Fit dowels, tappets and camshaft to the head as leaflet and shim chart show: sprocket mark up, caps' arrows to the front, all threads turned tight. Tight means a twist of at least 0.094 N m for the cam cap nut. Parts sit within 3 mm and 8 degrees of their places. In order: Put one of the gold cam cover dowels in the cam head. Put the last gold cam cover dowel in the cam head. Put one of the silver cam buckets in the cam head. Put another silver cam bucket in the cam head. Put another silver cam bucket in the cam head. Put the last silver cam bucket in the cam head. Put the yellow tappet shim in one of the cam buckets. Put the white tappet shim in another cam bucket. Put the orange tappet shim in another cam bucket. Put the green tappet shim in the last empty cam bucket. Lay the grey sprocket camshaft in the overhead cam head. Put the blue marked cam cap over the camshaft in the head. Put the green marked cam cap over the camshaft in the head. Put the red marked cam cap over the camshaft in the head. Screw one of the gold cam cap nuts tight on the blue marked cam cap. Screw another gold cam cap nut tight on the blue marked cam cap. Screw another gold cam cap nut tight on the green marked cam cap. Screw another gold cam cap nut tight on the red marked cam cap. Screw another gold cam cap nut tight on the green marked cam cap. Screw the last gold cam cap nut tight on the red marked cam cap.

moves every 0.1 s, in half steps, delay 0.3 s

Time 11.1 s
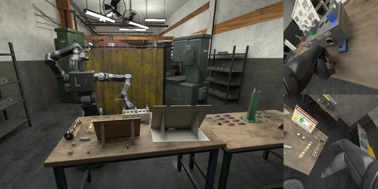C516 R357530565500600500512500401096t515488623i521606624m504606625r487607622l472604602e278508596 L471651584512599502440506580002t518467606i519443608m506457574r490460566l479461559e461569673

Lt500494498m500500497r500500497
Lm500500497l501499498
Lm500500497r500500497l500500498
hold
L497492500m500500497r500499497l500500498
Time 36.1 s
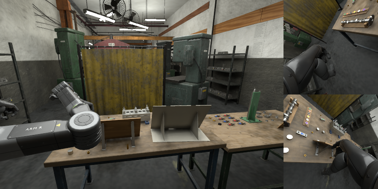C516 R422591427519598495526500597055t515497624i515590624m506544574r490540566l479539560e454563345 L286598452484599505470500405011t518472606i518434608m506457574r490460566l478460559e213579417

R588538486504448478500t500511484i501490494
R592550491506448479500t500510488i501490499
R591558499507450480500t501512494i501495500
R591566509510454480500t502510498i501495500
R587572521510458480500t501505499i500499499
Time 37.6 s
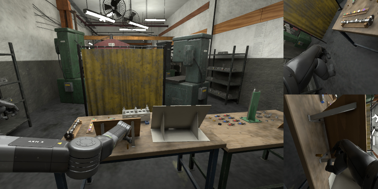C516 R478640445541583537440494580013t517527606i517565607m506544574r490540566l478539560e454581337 L286598452484599505470500405011t518472606i518434608m506457574r490460566l478460559e213579417

hold
hold
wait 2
R497494498
hold
hold
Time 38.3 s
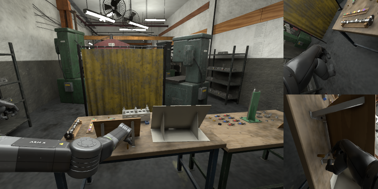C516 R478642446542583538440494580012t517528607i517566607m506544575r490540566l479539559e453582339 L286598452484599505470500405011t518472606i518434608m506457574r490460566l478460559e213579417

hold
R497508500
R500520500
R498530499
R498534499
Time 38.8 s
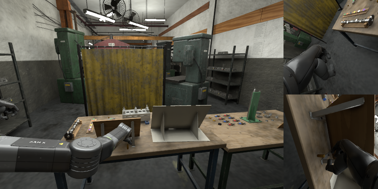C516 R478642446542583538440494580012t517528607i517566607m506544575r490540566l479539559e453582339 L286598452484599505470500405011t518472606i517434608m506457574r490460566l478460559e213579417

R497528500
R500520500
hold
hold
hold
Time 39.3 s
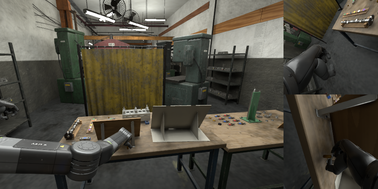C516 R478650446542583538440494580012t517528607i517566607m506544575r490540566l479539559e452586340 L286598452484599505470500405011t518472606i518434608m506457574r490460566l478460559e213579417

Rt500505500i500495501
R498498499
Ri501495500
Ri501494500
Rt501501500i501494500
Rt501502500i501494500
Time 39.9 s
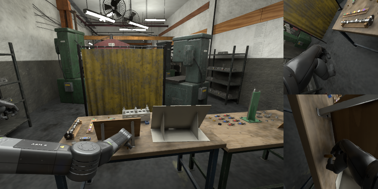C516 R478650446542583538440494580006t517532607i518562608m506543574r490540566l479539559e452587340 L286598452484599505470500405011t518472606i518434608m506457574r490460566l478460559e213579417

Rt500500499
Rt500501498i500498498m500500499
Rt500504497i500496496m500500497r500500498l500500498
Rt501507497i501494496r500500497
Rm500500497r500500497l501500497
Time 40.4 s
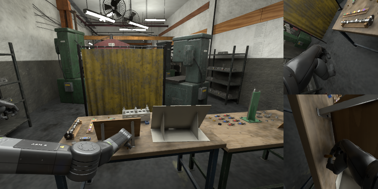C516 R478650446542583538440494580003t517532607i519556609m506543574r490540566l479539559e452587340 L286598452484599505470500405011t518472606i518434608m506457574r490460566l478460559e213579417

Rt500506497i501493497m500500497r500500497
Rm500500497r500500497l501501498
Rm500500497r500500497l500500498
hold
R498494499t501506497m500500497r500500497l500500498
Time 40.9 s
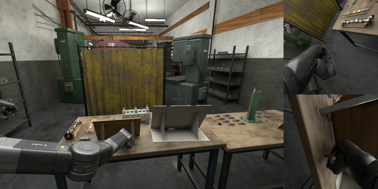C516 R478651446542583538440494580000t517534606i519556608m506544570r490540562l479539556e451587340 L286598452484599505470500405011t518472606i518434608m506457574r490460566l478460559e213579417

R498486499
R498472496m500500497r500501498l500501498
R498452489
R496430479500502500500e517454468
R482404467500506500500m500501499r499501499l500501499
R467388458499512502500
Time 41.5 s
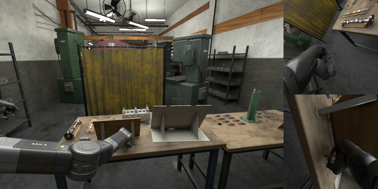C516 R478647446542583538440494580000t518534606i519556608m506544565r491540558l479540552e453584338 L286598452484599505470500405011t518472606i518434608m506457574r490460566l478460559e213579417

R451386453499520502500
R437396455497524500500m500501499r500502499l500501499
R419406454497530500500
R409414454497534500500
R400422457497538500500
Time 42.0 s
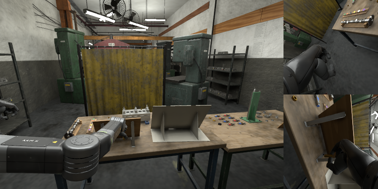C516 R470622436545583533449494586001t518534606i519556608m506545563r490541557l478541551e456569323 L286598452484599505470500405011t518472606i518434608m506457574r490460566l478460559e213579417

R396434459494542501500
R389444461494544501500
R386454462496544499500
R382464464496544499500e493496605
R381472465496544499500e480492633
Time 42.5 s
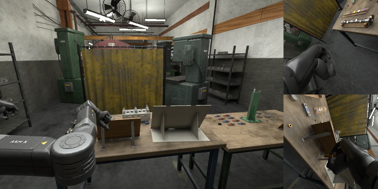C516 R446603424553584515478497598001t518534606i519556608m506545562r490543556l478542551e457566323 L286598452484599505470500405011t518472606i518434608m506457574r490460566l478460559e213579417

R386482469496542499500e465492646
R396492472496540499500e457480640
R423502479494530498500e462470607
R451508485494518498500e469462567
R476510492496510499500e482468534
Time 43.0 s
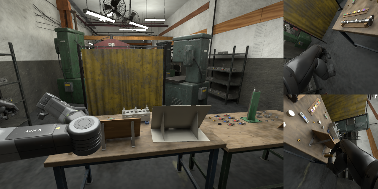C516 R418595415555584494515497599001t518534606i519556608m506545562r490543556l478542551e451564353 L286598452484599505470500405011t518472606i518434608m506457574r490460566l478460559e213579417

Re492484514
hold
R501498498499500502500
hold
hold
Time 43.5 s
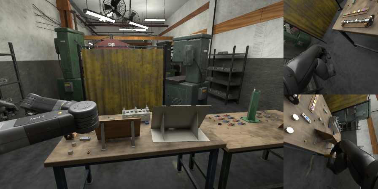C516 R409597412554583485527499596001t518534606i519556608m506545562r490543556l478542551e447558362 L286598452484599505470500405011t518472606i518434608m506457574r490460566l478460559e213579417

hold
hold
R501500498
R502500497
hold
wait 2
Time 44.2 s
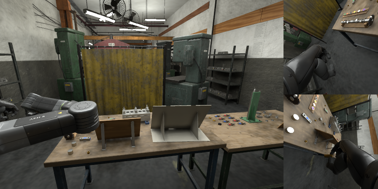C516 R409597412554583485527500596001t518534606i519556608m506545562r490543556l478542551e447558362 L286598452484599505470500405011t518472606i518434608m506457574r490460566l478460559e213579417

B500499502
B500495508
B500488518
B500480528
B500473538
B500467548
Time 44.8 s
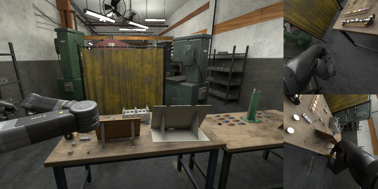C516 R408597414555583486525500597001t518534606i519556608m506545562r490543556l478542551e449558364 L284599451484599505472500404011t518472606i517434608m506457574r490460566l478460559e213579413

Rt500505498i502492496 B501462557
B502458564
B502453570
B502450574
B502448576
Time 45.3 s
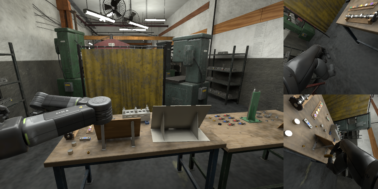C516 R411597424556583497506500600001t517534606i520555608m506545562r490543556l478542551e459558384 L282598437483599502491500400011t518472606i518434608m506457574r490460566l478460559e219579387

B502448578
B503447580
B503447579
B502449575
B502453569
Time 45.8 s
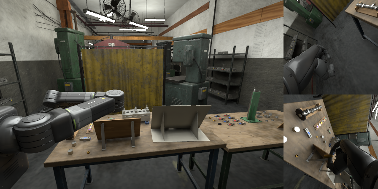C516 R409597441554583513477500597001t517534606i520555608m506545562r490543556l478542551e467558417 L282598416483599497520500402011t518472606i518434608m506457574r490460566l478460559e236579350

B502457564
B501462558
B501467550
B500472541
B500479531
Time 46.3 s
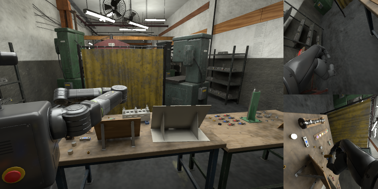C516 R404597456549583526453500588001t517534606i520555608m506545562r490543556l478542551e466558447 L288598399484598493544500410011t518472606i518434608m506457574r490460566l478460559e259579323

B500486521
B500493510
Rt501506497i500493496
hold
hold
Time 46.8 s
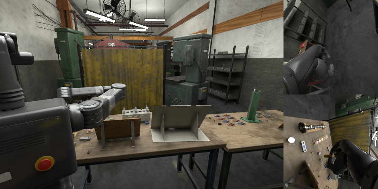C516 R401597461546583531444500583001t517534606i520555608m506545562r490543556l478542551e463558459 L291598393485598491554500416011t518472606i518434608m506457574r490460566l478460559e271579314

hold
hold
R511492508500498500500e516484495
R521486518500494500500e540474487
R539482537500486503500e583482473
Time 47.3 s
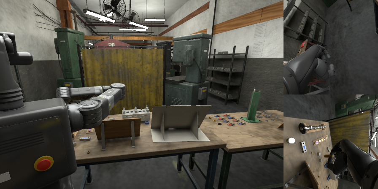C516 R400597461546583532444500583001t517534606i519555608m506545562r490543556l478542551e463558458 L290598393485599491553500416011t518472606i518434608m506457574r490460566l478460559e271579314

R559486557500478503500
R578490576500474503500
R588492586500470503500
R593496593500468503500
R593500593500468503500
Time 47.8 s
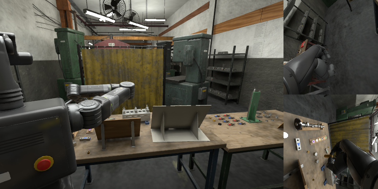C516 R411594473541583538433500574001t517534606i519555608m506545562r490543556l478542551e486557450 L290598393486599491553500415011t518472606i518434608m506457574r490460566l478460559e271579314

R591504591502468504500
R590506590502468504500
R590510593502468504500
R590514593503468502500
R590518593503468502500
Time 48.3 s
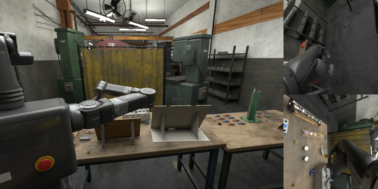C516 R432595494529584546417498555001t517534606i519555608m506545562r490543556l478542551e508561431 L291598393485599491553500415011t518472606i518434608m506457574r490460566l478460559e271579314

R589522592502470501500
R589528592502470501500
R584534588503470502500
R576542582503472502500
R571548576503474502500
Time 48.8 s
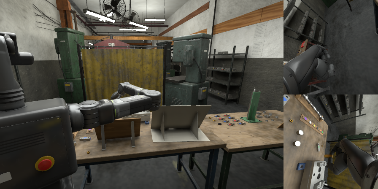C516 R457601520512584553404496528001t517534606i519555608m506545562r490543556l478542551e514563424 L291598393485599491553500415011t518472606i518434608m506457574r490460566l478460559e271579314

R559560562503478500500
R545568547503484500500e450514553
R527564528503490500500
R512544511
R503526500
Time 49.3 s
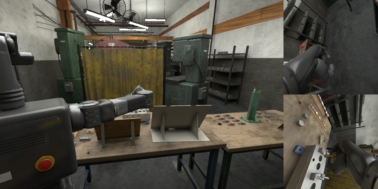C516 R474616538499584555400494507001t517534606i519555608m506545562r490543556l478542551e503565437 L291598393485599491553500415011t518472606i518434608m506457574r490460566l478460559e271579314

hold
hold
hold
hold
hold
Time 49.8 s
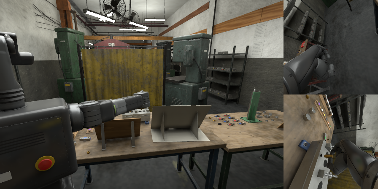C516 R475622540498583556400493506001t517534606i519555608m506545562r490543556l478542551e500567439 L291598393485599491553500415011t518472606i518434608m506457574r490460566l478460559e271579314

hold
R495496496
hold
R497496498
R498496499
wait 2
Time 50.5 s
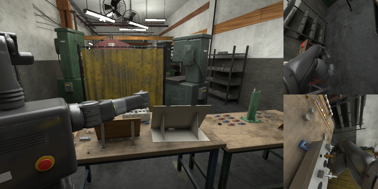C516 R475622540498583556400493506001t517534606i519555608m506545562r490543556l478542551e501567439 L291598393485598491553500416011t518472606i517434608m506457574r490460566l478460559e271579314

R497500500
R497504500
R499506502
R500508500
R500510497
R500510497
R498506499
R498504499
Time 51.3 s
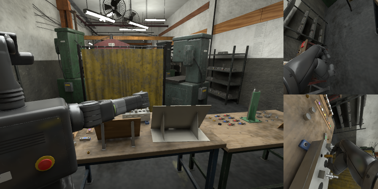C516 R475624540498583556400493506001t517534606i519555608m506545562r490543556l478542551e500568440 L291598393485598491553500416011t518472606i518434608m506457574r490460566l478460559e271579314

R498504499
hold
R498500499
R500500497
R500502497
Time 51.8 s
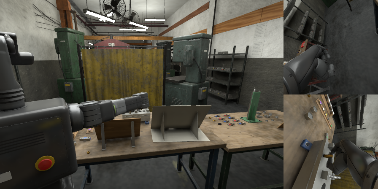C516 R475626540498583556400493506001t517534606i519555608m506545562r490543556l478542551e499569440 L291598393485599491553500415011t518472606i518434608m506457574r490460566l478460559e271579314

hold
R498502499
R498506499
R498508499
R498508499e498514499
